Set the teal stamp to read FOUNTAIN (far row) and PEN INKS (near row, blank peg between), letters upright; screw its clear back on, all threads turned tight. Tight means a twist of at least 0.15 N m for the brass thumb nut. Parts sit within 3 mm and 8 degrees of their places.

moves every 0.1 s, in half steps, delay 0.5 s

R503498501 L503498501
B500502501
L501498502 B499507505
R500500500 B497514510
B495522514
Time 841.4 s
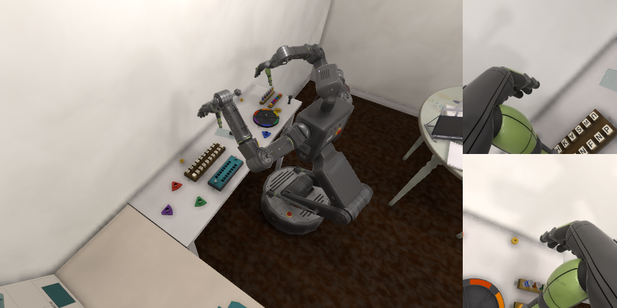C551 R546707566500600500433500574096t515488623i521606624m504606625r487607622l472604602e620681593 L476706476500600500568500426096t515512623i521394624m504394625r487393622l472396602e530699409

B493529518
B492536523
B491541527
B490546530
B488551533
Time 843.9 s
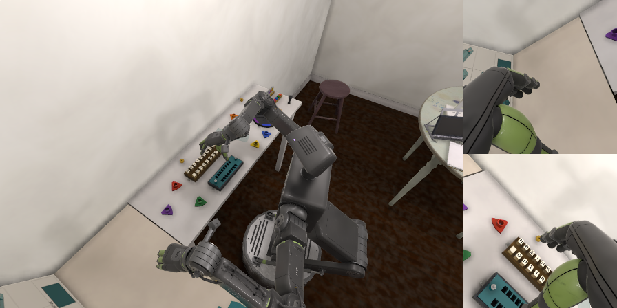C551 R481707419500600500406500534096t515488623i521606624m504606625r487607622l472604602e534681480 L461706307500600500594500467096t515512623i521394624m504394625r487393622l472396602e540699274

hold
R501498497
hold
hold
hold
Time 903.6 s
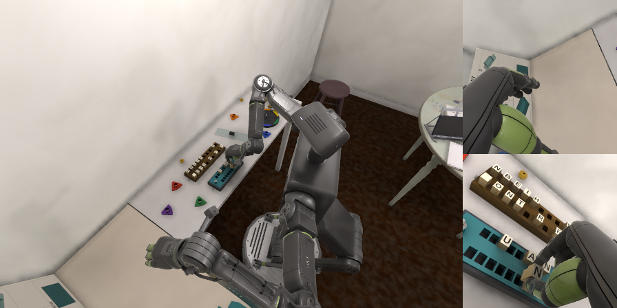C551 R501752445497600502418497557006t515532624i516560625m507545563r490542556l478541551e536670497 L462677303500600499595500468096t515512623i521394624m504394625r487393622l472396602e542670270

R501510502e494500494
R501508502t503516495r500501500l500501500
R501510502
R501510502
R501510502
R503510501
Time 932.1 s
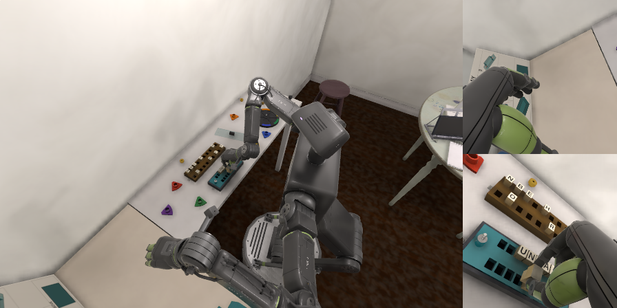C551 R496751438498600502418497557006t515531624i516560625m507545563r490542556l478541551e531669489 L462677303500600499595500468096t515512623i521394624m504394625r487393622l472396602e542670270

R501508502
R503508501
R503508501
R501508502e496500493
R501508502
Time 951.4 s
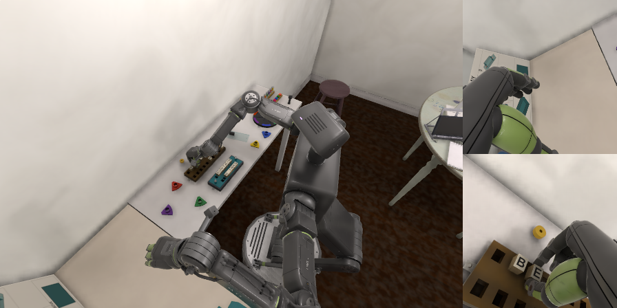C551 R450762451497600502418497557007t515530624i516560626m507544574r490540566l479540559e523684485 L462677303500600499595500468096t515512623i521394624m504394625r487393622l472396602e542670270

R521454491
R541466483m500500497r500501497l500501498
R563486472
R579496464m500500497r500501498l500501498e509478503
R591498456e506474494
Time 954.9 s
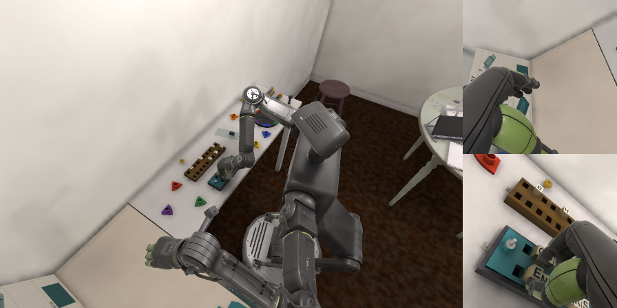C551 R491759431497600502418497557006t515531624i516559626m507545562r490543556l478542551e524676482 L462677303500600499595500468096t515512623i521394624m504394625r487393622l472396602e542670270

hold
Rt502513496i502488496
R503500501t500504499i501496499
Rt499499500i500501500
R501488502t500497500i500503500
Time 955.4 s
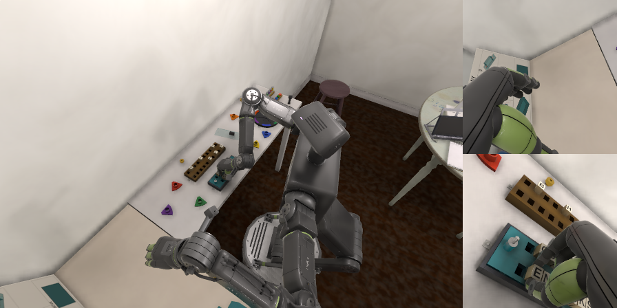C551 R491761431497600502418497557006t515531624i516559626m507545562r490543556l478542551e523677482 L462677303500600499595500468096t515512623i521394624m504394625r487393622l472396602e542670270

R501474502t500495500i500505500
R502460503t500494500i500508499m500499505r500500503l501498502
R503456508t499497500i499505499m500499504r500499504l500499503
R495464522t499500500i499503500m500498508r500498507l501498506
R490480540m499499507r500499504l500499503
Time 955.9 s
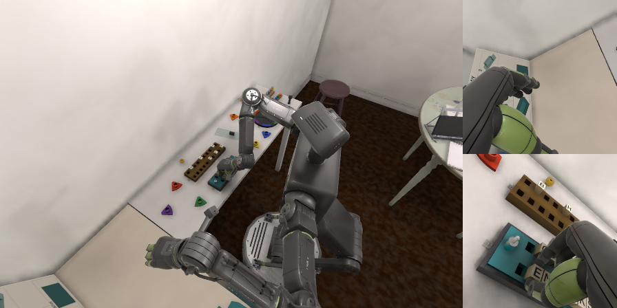C551 R491761431497600502418497557009t516530624i516561626m507545562r490543556l478542551e523678482 L462677303500600499595500468096t515512623i521394624m504394625r487393622l472396602e542670270

R482492561t500501500m500498504r500500504l501498503
R478498576i500499500m500500502r500500502l501499503
R476498584m500501502r500500502
R476498584m500501502r500500502
R476498584l500500501e546498546
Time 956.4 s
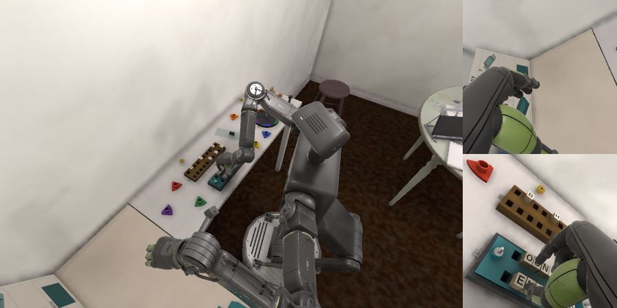C551 R490752434497600502418497557016t515525624i515569625m507543569r490541561l478540555e527672485 L462677303500600499595500468096t515512623i521394624m504394625r487393622l472396602e542670270

R476500584m500500501r500499501
R479506578
R482514571
R486520552
R492520531
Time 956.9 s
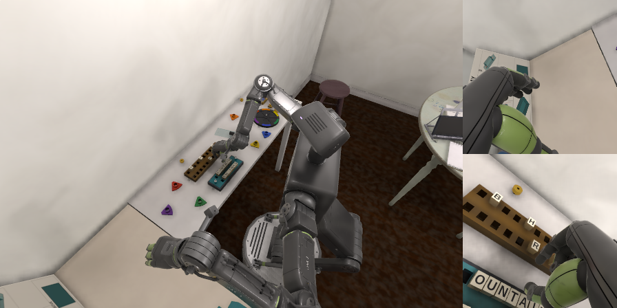C551 R484752454498600501418497557015t515526624i515568626m507543573r490541565l479539559e538672499 L462677303500600499595500468096t515512623i521394624m504394625r487393622l472396602e542670270

R498512516
hold
hold
hold
R502510499
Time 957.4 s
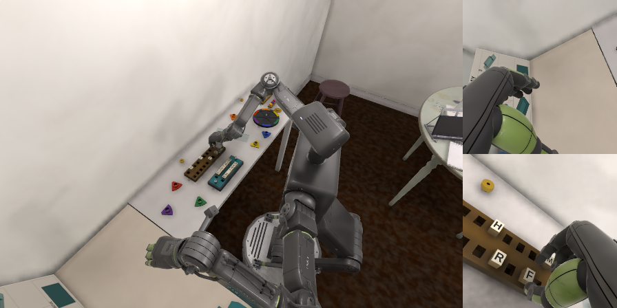C551 R479755472498600501418497557015t515526624i515568626m507543574r490540566l479539559e547675508 L462677303500600499595500468096t515512623i521394624m504394625r487393622l472396602e542670270

R502522499
R502526499
R503522501t500504500i500494500
R503512501
R503504501t500504500i500494500
Rt500504500i501494500
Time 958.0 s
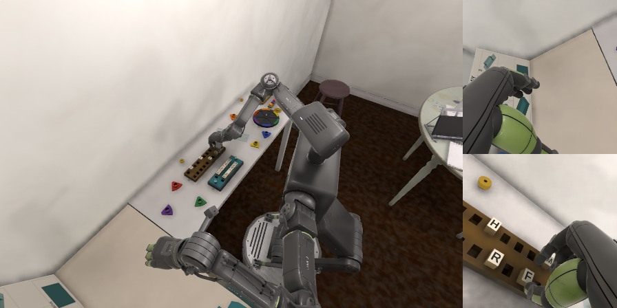C551 R478757473497600501418497557015t515526624i515568626m507543574r490540566l479539559e547676509 L462677303500600499595500468096t515512623i521394624m504394625r487393622l472396602e542670270

R501500502i501494500
R501496502t500501500i500496499
R503490501t501508498i501491497m500500499r500500499l500501499
R503482501t501514495i502486494m500500497r500500497l501500497
R503478501t502517494i503485494
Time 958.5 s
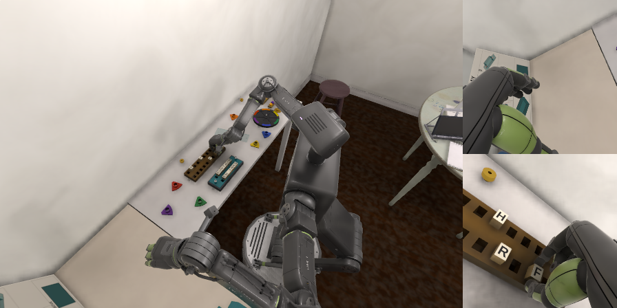C551 R479762473497600501418497557009t515529624i515563626m507543574r490540566l479539559e545679509 L462677303500600499595500468096t515512623i521394624m504394625r487393622l472396602e542670270

R503472501t502518494i503484494m500500497r500500497l501500497
R503466501t502517495m500500497r500500497l500500497
R502458496m500500497
R503454486m500500497r500500497l500500498e500470488
R503468465
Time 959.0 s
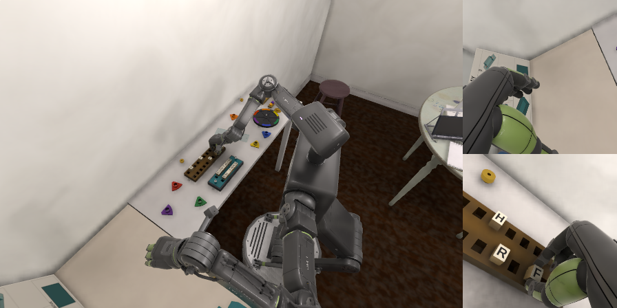C551 R479761473497600501418497557006t515530624i516559625m507543573r490540565l479539558e546678509 L462677303500600499595500468096t515512623i521394624m504394625r487393622l472396602e542670270

R504486440m500500497r500501497l500501498
R505498423
R506498413m500500497
R509500411m500501498r499501499l500501499
R509500411
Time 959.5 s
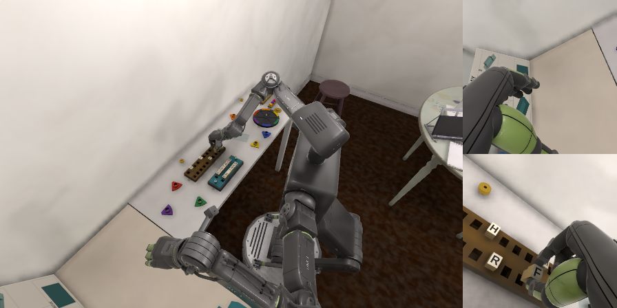C551 R479751471497600501418497557005t515531624i516560625m507543568r491540560l479539554e548673508 L462677303500600499595500468096t515512623i521394624m504394625r487393622l472396602e542670270

R508504416
R506506425m500501499r500501499l500501499e458500439
R503506446e470502453
R504504469e482500469
R504502488e491500487
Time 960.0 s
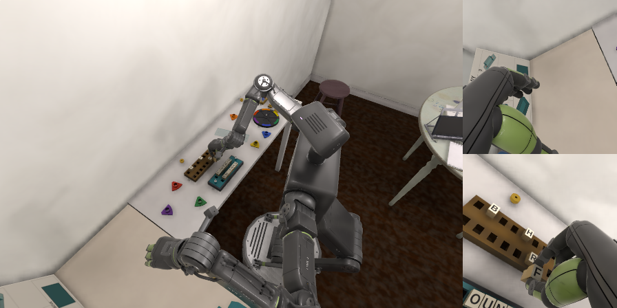C551 R480750451497600502418497557006t515531624i516560625m507544564r490541557l479540552e536671497 L461678303500600499595500468096t515512623i521394624m504394625r487393622l472396602e542670270

hold
hold
hold
hold
R502502499499500498500
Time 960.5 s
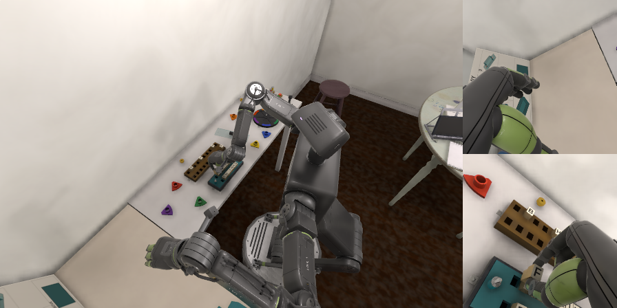C551 R480751433497600502418497557006t515531624i516560625m507545563r490542556l478542551e526671483 L462678303500600499595500468096t515512623i521394624m504394625r487393622l472396602e542670270

R502506499
R501508502
R501510502
R501510502
R503510501
R503508501
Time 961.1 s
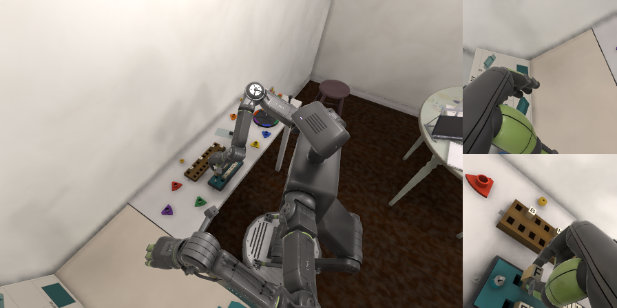C551 R481752433498600502418497557006t515531624i516560625m507545563r490542556l478542551e526672483 L462677303500600499595500468096t515512623i521394624m504394625r487393622l472396602e542670270

R503508501
R501510502
R501510502
R501510502
R504510502
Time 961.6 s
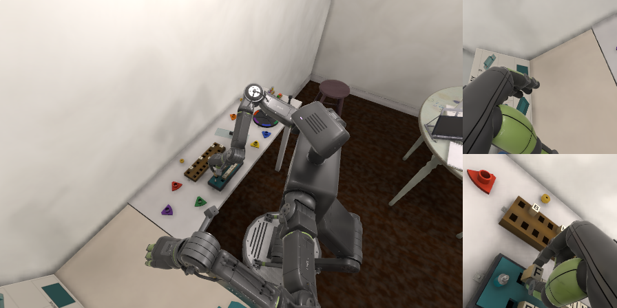C551 R480755433498600501418498557006t515531624i516560625m507545563r490542556l478542551e525673483 L462677303500600499595500468096t515512623i521394624m504394625r487393622l472396602e542670270

R503510501t503516495r500501500
R503508501
R501508502
R501508502e498520504
hold
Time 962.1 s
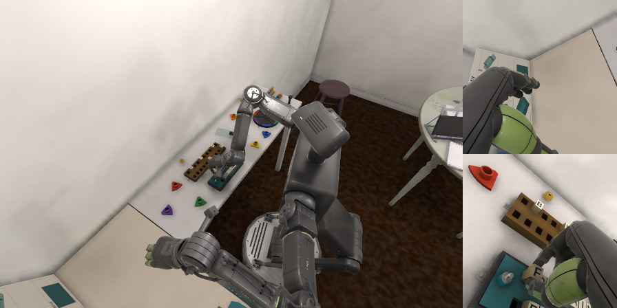C551 R480758433498600501418498557006t515531624i516560625m507545563r490542556l478542551e524675482 L462677303500600499595500468096t515512623i521394624m504394625r487393622l472396602e542670270

R503500501
hold
hold
R501500502t502513496i502488496
Rt500504499i500496499
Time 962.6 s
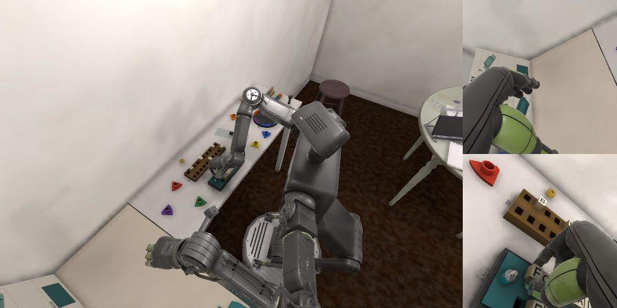C551 R480761433498600501418498557006t516531624i516560625m507545563r490543556l478542551e523678482 L462677303500600499595500468096t515512623i521394624m504394625r487393622l472396602e542670270

R501490502t500499500i500501500
R501474502t500497500i500503500
R502460503t500495500i500505500
R505454508t500495500i499507500m500498503r500499502l500499504
R506464525t499498500i499505500m500498507r500498506l500499503
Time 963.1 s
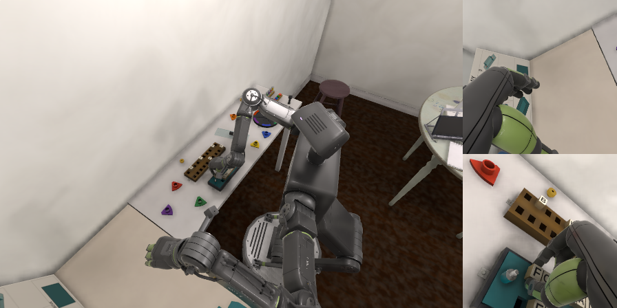C551 R481761433498600501418498557006t516531624i516560625m507545563r490543556l478542551e523679483 L462677303500600499595500468096t515512623i521394624m504394625r487393622l472396602e542670270

R506480546m499499509r500499504l501498506
R509492573l500500503
R509496592m500501504r500500502l500500503
R511498602501500502500m500500502l500500502
R512498604m500500502r500500502
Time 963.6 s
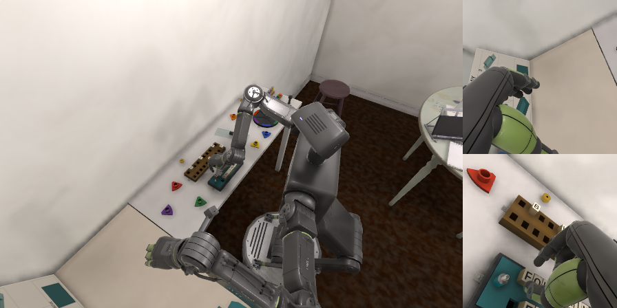C551 R480755433498600501418497557013t516527624i516564626m507545563r490543556l478542551e525675484 L462677303500600499595500468096t515512623i521394624m504394625r487393622l472396602e542670270

R514498603r500500502
R514500603r500500502l501500501e572504556
R511508595e565506546
R510516586r500500502e558516539
R508522564r500499501l500499501e540530529
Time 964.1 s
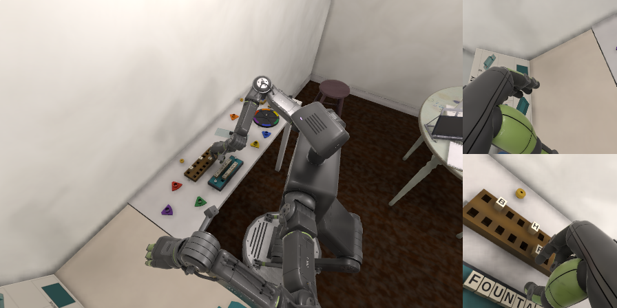C551 R483752453498600501418497557015t515526624i515568626m506544573r490541562l478540557e538673500 L462677303500600499595500468096t515512623i521394624m504394625r487393622l472396602e542670270

R506520539r500499501e526534521
R503512519e512524511
hold
hold
hold
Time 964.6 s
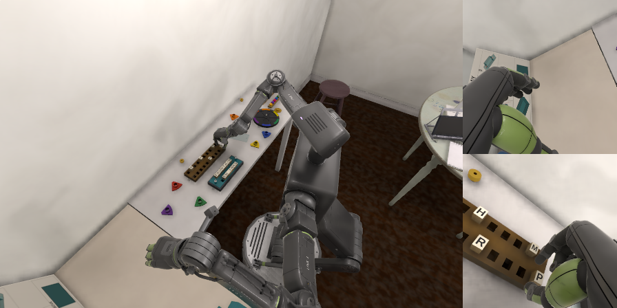C551 R485753477498600501418497557015t515526624i515568626m506543574r490541565l479540559e556676515 L462677303500600500595500468096t515512623i521394624m504394625r487393622l472396602e542670270

hold
R502508499
R502520499
R501526502
R501522502t500504501i500494500
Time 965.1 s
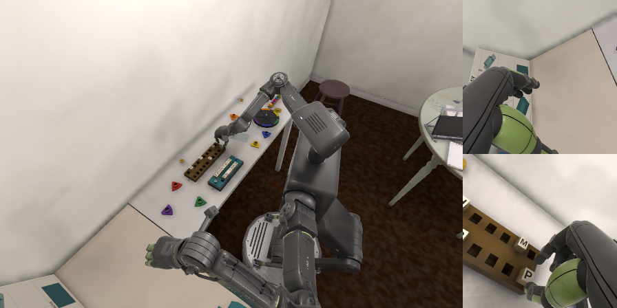C551 R486757484498600501418497557015t515526624i515568626m506543574r490540566l479539560e560681518 L462677303500600499595500468096t515512623i521394624m504394625r487393622l472396602e542670270

R501514502
Rt500505500i500494500
Rt500506500i500494500
Rt500506500i501494500
R501496502t500503499i500496499
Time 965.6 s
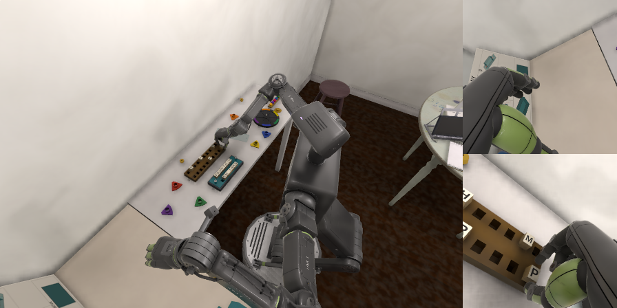C551 R486761484498600501418497557015t515526624i515568626m506543574r490540566l479539560e559682518 L462677303500600499595500468096t515512623i521394624m504394625r487393622l472396602e542670270

R501490502t501509496i502490496m500500498r500500498l500501498
R501484502t501515494i502485494m500500497r500500497l501500497
R503478501t502518494i503484494m500500497l501501497
R503472501m500500497r500500497l501501497
R502466499m500500497r500500497
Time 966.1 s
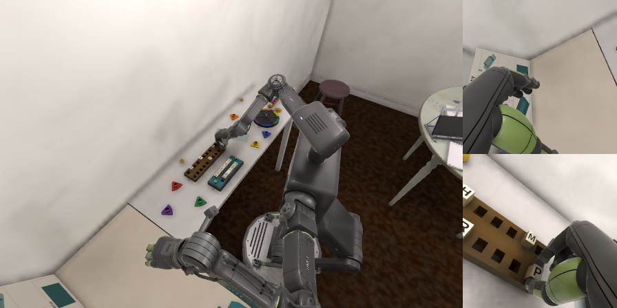C551 R486762484497600501418497557007t515531625i516561627m506543574r490540566l479539560e558683518 L462677303500600499595500468096t515512623i521394624m504394625r487393622l472396602e542670270

R503458493m500500497l500500498
R504456483m500500497r500500497l500500498
R505470459
R504486433m500500497r500501497l500501498
R506496413e435486458
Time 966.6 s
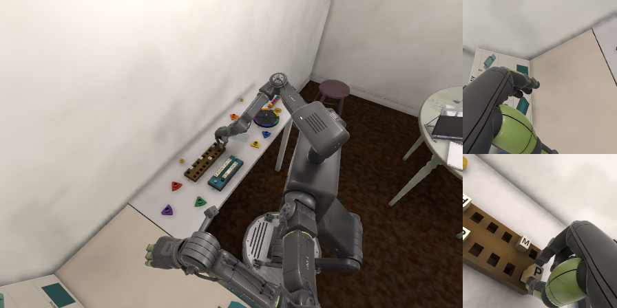C551 R486758484497600501418497557005t515531624i516560625m506544571r490540562l479540556e560681518 L462677303500600499595500468096t515512623i521394624m504394625r487393622l472396602e542670270

R505498401m500500497l500501498e426482448
R505500397r499501499
R507500396
R508500395m500501499r499501499l500501499
R509500399
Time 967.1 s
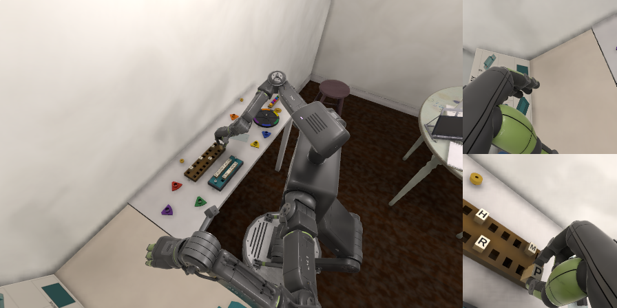C551 R487750472497600501418497557006t515532624i516560625m506544566r491541558l479541553e556677515 L462677303500600499595500468096t515512623i521394624m504394625r487393622l472396602e542670270

R508502405
R506506417
R505506437
R504504462
R503502486
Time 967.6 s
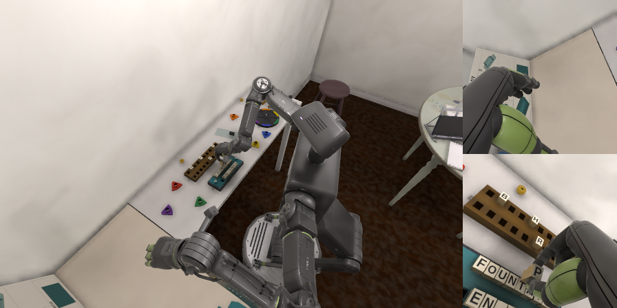C551 R488750444497600502418497557006t515532624i516560625m507544563r490542556l478542551e536674498 L462677303500600499595500468096t515512623i521394624m504394625r487393622l472396602e542670270

hold
hold
hold
R503498501
R503502501
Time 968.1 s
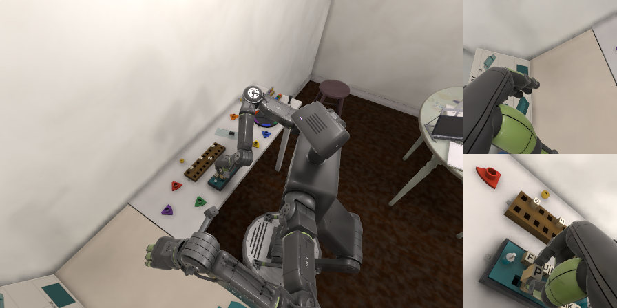C551 R489751428497600502418497557006t515532624i516560625m507545563r490542556l478542551e524676482 L462678303500600499595500468096t515512623i521394624m504394625r487393622l472396602e542670270

R501506502
R501510502
R501510502t503517495r500501500
R501510502
R503510501
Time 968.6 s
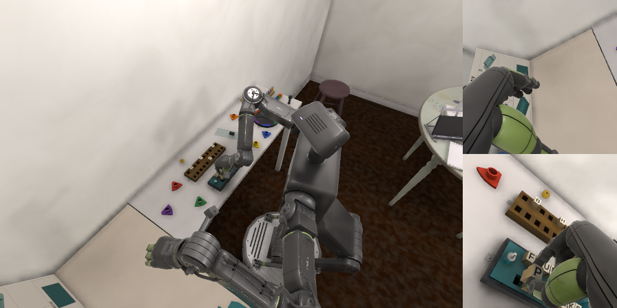C551 R489751427497600502418497557006t515532624i516560625m507545563r490542556l478542551e524676482 L462677303500600499595500468096t515512623i521394624m504394625r487393622l472396602e542670270

R503510501
R503510501
R501508502
R501508502
R501510502
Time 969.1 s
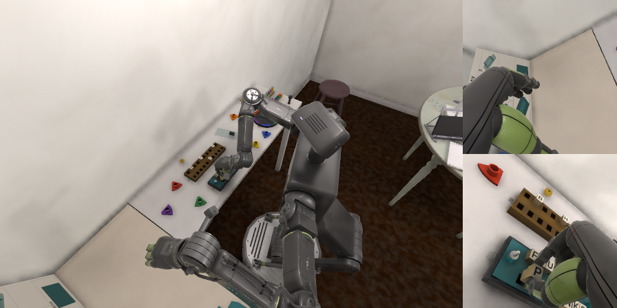C551 R489754427497600502418497557006t516532624i516560625m507545563r490543556l478542551e523678481 L462677303500600499595500468096t515512623i521394624m504394625r487393622l472396602e542670270

R503510501
R503510501
R503508501
R501508502
R501508502
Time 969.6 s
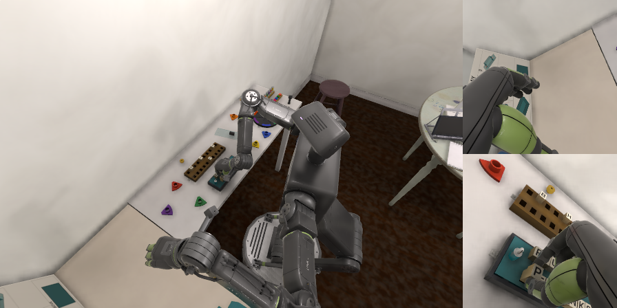C551 R489757427497600502418497557006t516532624i516560625m507545563r490543556l478542551e522680481 L462677303500600499595500468096t515512623i521394624m504394625r487393622l472396602e542670270

R501506502
hold
hold
hold
R503500501t501508498i501492498
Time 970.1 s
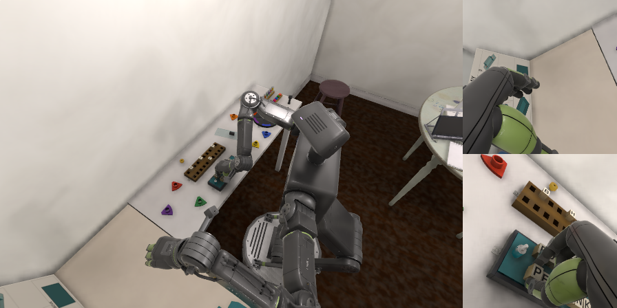C551 R489760427497600502418497557006t516532624i516560625m507545563r490543556l478542551e522682481 L462677303500600499595500468096t515512623i521394624m504394625r487393622l472396602e542670270

Rt500499500i500499500
R503492501t500498500i500502500
R501480502t500496500i500504500
R501466502t500495500i500507500m500500502r500499502l500499501
R502456503i499506500m500500504r500498504l501497503
R504454507t500498500i499503500m500500506r500499503l500499504
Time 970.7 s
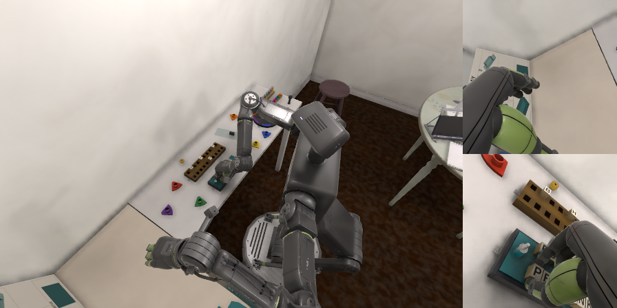C551 R489761427497600502418497557007t516531624i516561626m507545563r490543556l478542551e522682480 L462677303500600499595500468096t515512623i521394624m504394625r487393622l472396602e542670270

R503458512t499500500m500500506r500499506l501498504
R504468517m500500503l501499506e515474512
R503480519m500500502r500499505l501499504
Rm500500502r500500502
R503496505r500500502l500500501
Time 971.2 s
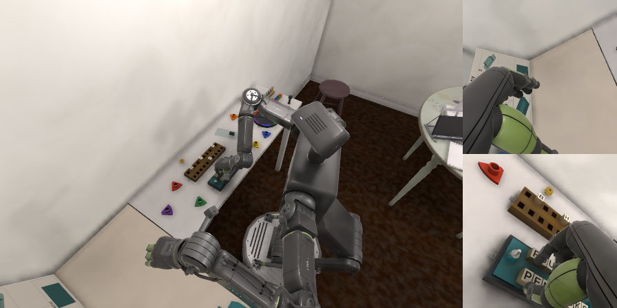C551 R489755427497600502418497557015t516526624i516567626m507545565r490542558l478541552e523679481 L462677303500600499595500468096t515512623i521394624m504394625r487393622l472396602e542670270

Rm500500502l500500501
hold
hold
Rt500496501i500505501m499500505
Rt500485502i500515502m499502521
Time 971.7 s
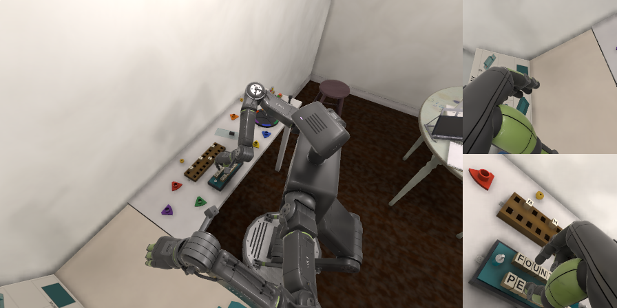C551 R489748431497600502418497557016t515525625i515568626m507544572r490540565l479539559e526673485 L462677303500600499595500468096t515512623i521394624m504394625r487393622l472396602e542670270

Rt500473501i503528501m498521543
Rt501471498i506530497m497554545
Rt500477496i506522496m500553529
Rt500487497i506510497m502533509
Rm503518500
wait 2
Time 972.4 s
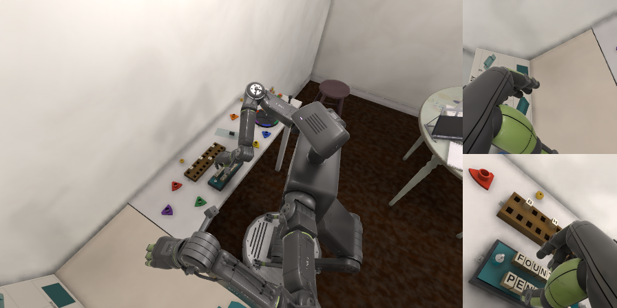C551 R489748431497600502418497557040t515511627i516584628m505547597r490540566l479539559e526673485 L462677303500600499595500468096t515512623i521394624m504394625r487393622l472396602e542670270

R501498513500504500500t500508501i500495501m500495499
R504498528500510500500t500511501i500484501m500488500
R508498550500520500500t500515501i500485501m500488500
R511500572499528498500t500513500i500488500m500487500
R513500587499536498500t500513500i500488500m500488500
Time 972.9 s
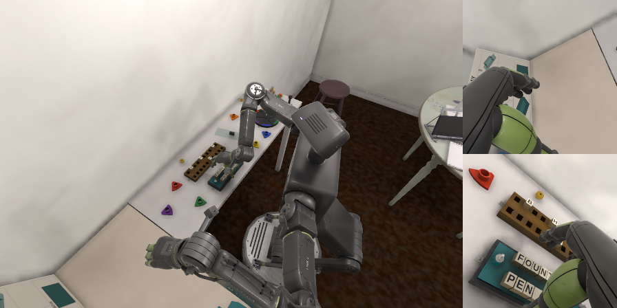C551 R489748431497600502418497557096t515488623i524605624m506603626r490540566l479539559e526673485 L462677303500600499595500468096t515512623i521394624m504394625r487393622l472396602e542670270

R514498596500540500500t500513500i500488500m500488500
R513498598500542500500t500513500i500488500m500488500
R514498596500542500500t500511500i500488500m500488500
R514498596500540500500t500509500i500495500m500489500
R513498598500542500500t500502500i500495500m500495500
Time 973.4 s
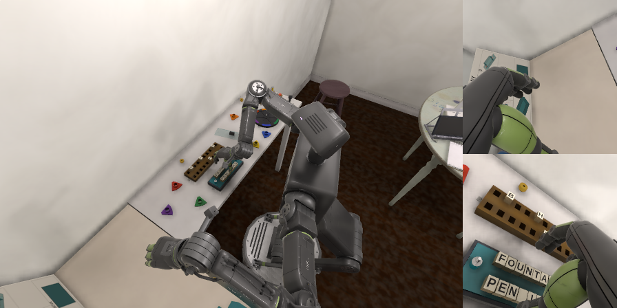C551 R490748438498600502424497565076t515501624i524590625m506594625r490540566l479539559e530674491 L462677303500600499595500468096t515512623i521394624m504394625r487393622l472396602e542670270

R512498597500542500500t500502500i500498500m500496500
R512498597500542500500m500499500e542502532
R514498596499542498500t501508498i499496499m500496499r500500498l500500499e540504529
R514500596500542500500t500503500i500498500m500499500r500499500l501500500e539506527
R515508597500542500500t500500501i500501500r500500501e534512523
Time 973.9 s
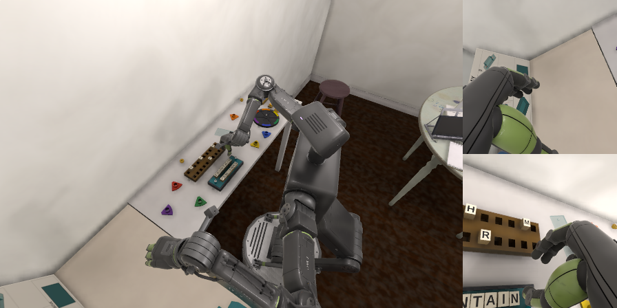C551 R494748466499600502457498590036t515521624i524571625m506573625r490540566l479539559e541675504 L462677303500600499595500468096t515512623i521394624m504394625r487393622l472396602e542670270

R515518597500540500500t499497501m500501501r500500501l500500501e530518521
R514532591500536500500e524522518
R510542579500532500500
R508538557500524500500
R506526534500514500500
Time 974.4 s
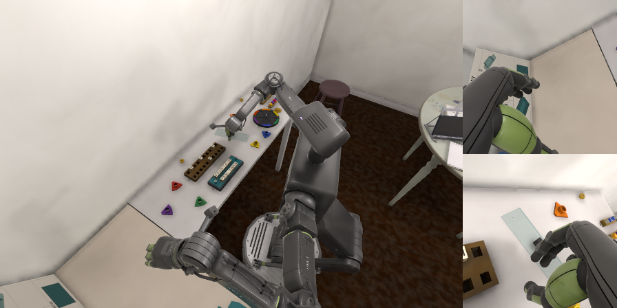C551 R497748492500600501495499600026t516527624i523567625m506568625r490540565l479539559e553677513 L462677303500600499595500468096t515512623i521394624m504394625r487393622l472396602e542670270

R504510517
hold
hold
hold
hold
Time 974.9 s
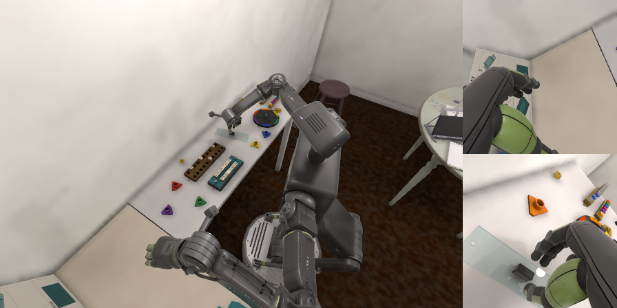C551 R500756512501600500525500597030t515524625i524569625m506569626r490540566l478539560e558683517 L462677303500600499595500468096t515512623i521394624m504394625r487393622l472396602e542670270

hold
hold
R500498500
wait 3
R503510501t501504499i500499500m500498499
R504520500499502503500t501513497i499495499m500494498r500500498l501500498
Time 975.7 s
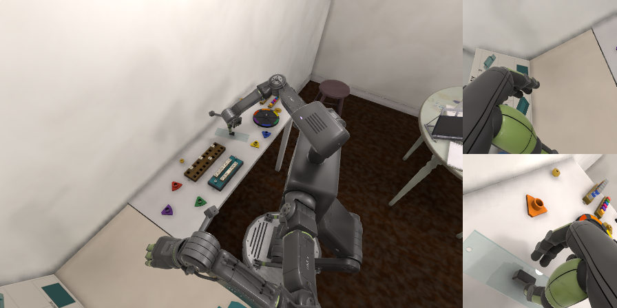C551 R501758515501600500528500596030t515524625i524569625m506569626r490540566l478539560e559683518 L462677303500600499595500468096t515512623i521394624m504394625r487393622l472396602e542670270

R504528500t500505499i500499500m500498499r500500499l501500500
R503530501500502500500t501510498i500495499m500495499r500500498l501501498
R502528499t500497501i501500500m500500501r500500501l500500501
R502520499t500506498i500496499m500496499r500500499l500500499
R501512502t500506498i499496499m500496499r500500497l500500498
R501504502t501508498i499495499r500500497
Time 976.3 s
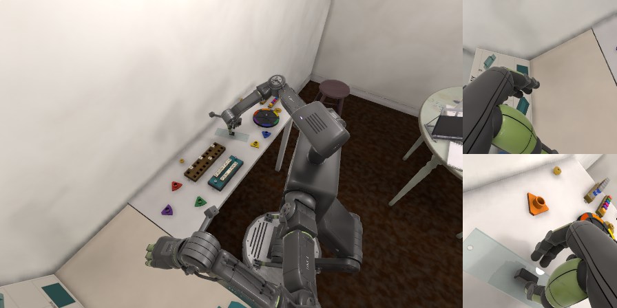C551 R501760515500600500529500596024t515529624i523568625m506567625r490540566l478539560e558684518 L462677303500600499595500468096t515512623i521394624m504394625r487393622l472396602e542670270

R503502501t501507499m499496499r500500497l501500497
R503502501t501508498i500496499m499495498r500501498l500501498
Rt501509497i499495499m500494498r500501498l500501498
R503500501t501510497i499494499m500493498r500501498
R503496501t501511496i499494499l500501498
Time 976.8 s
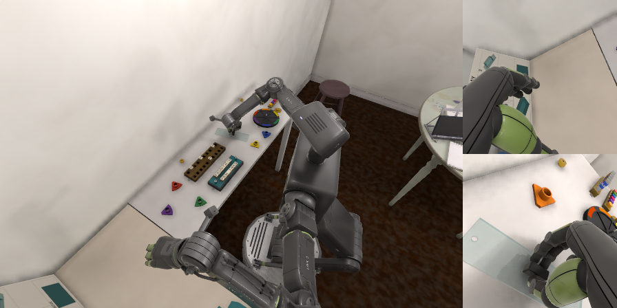C551 R501767515500600500530500596014t516535622i524564624m506563624r490540565l479539559e556687517 L462677303500600499595500468096t515512623i521394624m504394625r487393622l472396602e542670270

R503492501t501513495i499493498m499492497r500501498
R501484502t501515495i499492498m499491497
R501470502t501516494i499491497
R501448502t501518493i499490497m500490496r499501499
R502428499t502519493i499489497m500489496l500500499
R501426487500494500500t502520492i499489496m500489495r500501499
